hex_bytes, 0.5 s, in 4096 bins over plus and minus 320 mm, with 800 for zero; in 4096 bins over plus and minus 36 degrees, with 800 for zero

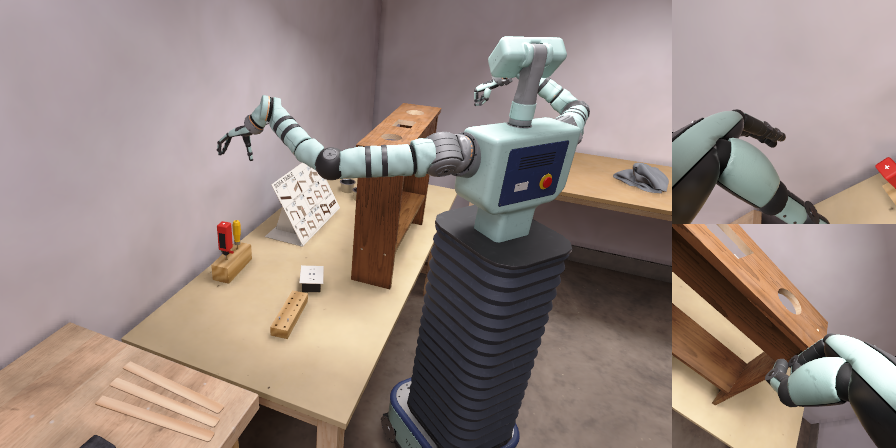R 591 458 1873, 1 100 0, -88 0 47, 0, tips 29 54 86, 17 35 54, 5 34 53. L -303 539 1453, -14 99 2, 98 14 -16, 81, tips 13 10 103, 18 -86 105, 4 -89 105. Base. Camera 1787, 2 47 88, 100 -4 0

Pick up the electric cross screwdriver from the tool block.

7FD7FE801800800800FFF8008008008008008008008008008028027FE8008008000008008008008008008008008008007F487D77A
